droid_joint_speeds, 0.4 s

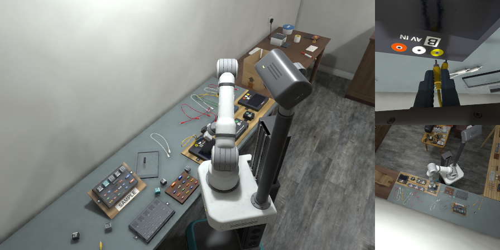R joints 104 44 136 -81 -40 1, 105 -390 90, 59 -26 -77, 42 91 1, 9. Torso joints 599. Base. Camera 314 731 1279, -9 -73 -68, -99 16 -4

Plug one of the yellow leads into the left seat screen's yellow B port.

[0.00, -0.03, 0.01, -0.02, 0.00, 0.03, 1.00, 0.000, 0.000, 0.000, 0.000]
